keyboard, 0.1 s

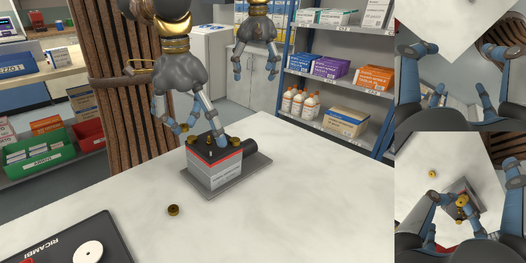R -50 296 518, 0 100 0, 70 -1 71, 22, tips 0 -20 179, 122 0 174, 1 21 179, -123 0 174. L 189 271 842, 0 100 0, -81 0 -58, 137, tips 0 78 179, 78 0 179, 0 -78 179, -77 0 179. Camera 472, -3 52 85, 100 5 0

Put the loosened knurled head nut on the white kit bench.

R> a14 f10 s10 e1 x15 index 2 0 -1 middle -1 0 0 L> x1
